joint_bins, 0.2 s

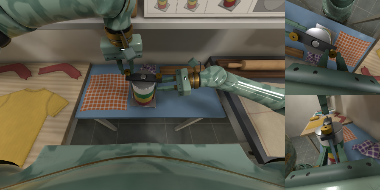R joints 56 62 -68 122 -68 36 -73, 407 -81 149, 8 94 -34, 100 -8 1, 30. L joints 108 24 -84 111 139 -118 135, 416 56 232, -1 0 -100, -13 99 0, 24. Torso joints 269. Base. Camera 160 -1 506, 48 0 -88, -1 -100 0

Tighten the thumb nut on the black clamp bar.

129 126 126 128 125 126 132 70 128 126 128 125 127 128 127 33 128 128 128 128
